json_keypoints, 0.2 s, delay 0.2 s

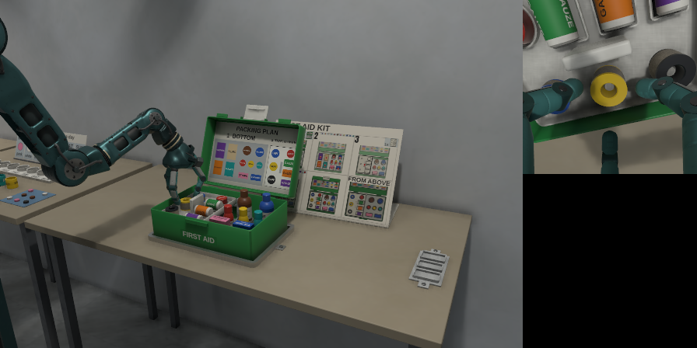R 398 325 899, 0 -3 -100, -95 -32 1, 66, tips 0 -39 152, 33 19 153, -41 23 153. Base. Camera 680 -907 1391, -3 94 -33, 100 3 -3
{"arm": {"points": [397.9, 327.8, 1018.7, 438.7, 338.6, 898.5, 357.6, 310.9, 899.0], "thumb": [0.0, -38.7, 152.5], "index": [32.7, 18.9, 152.9], "middle": [-40.6, 23.4, 152.7]}, "base": [0.0, 0.0, 0.000]}

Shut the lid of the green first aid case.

{"arm": {"points": [433.8, 342.6, 1129.5, 489.0, 352.1, 1010.2, 379.9, 351.6, 1009.6], "thumb": [0.0, -53.2, 152.4], "index": [45.7, 26.7, 152.2], "middle": [-45.4, 25.9, 152.7]}}
